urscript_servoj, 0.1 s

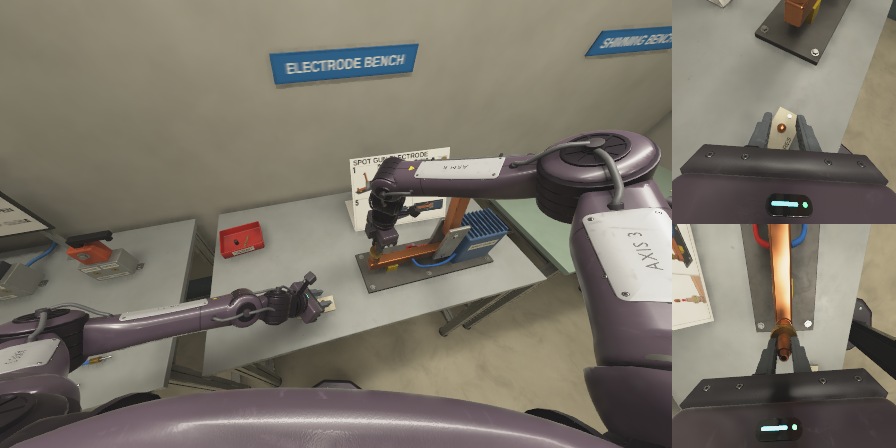R joints 98 18 -124 80 -61 12 -136, 540 -116 171, 1 -2 -100, -95 -32 0, 19. L joints 35 51 -86 108 -10 -27 -125, 410 53 61, 42 -49 -77, -76 -65 0, 34. Torso joints 937. Base. Head 2 50. Camera 134 3 764, 64 2 -77, 3 -100 0
servoj([1.7117, 0.3153, -2.1581, 1.3921, -1.0621, 0.2043, -2.3765]) # right
rq_move(211) # right
servoj([0.6053, 0.8854, -1.4996, 1.8808, -0.1798, -0.4755, -2.1863]) # left
rq_move(176) # left
set_torso([0.937])
set_base([0.000, 0.000, 0.0000])
set_head([0.0323, 0.8714])

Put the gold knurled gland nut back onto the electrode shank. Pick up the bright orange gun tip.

servoj([1.7086, 0.3166, -2.1589, 1.3960, -1.0557, 0.1929, -2.3730]) # right
rq_move(253) # right
set_base([0.000, 0.000, -0.0002])
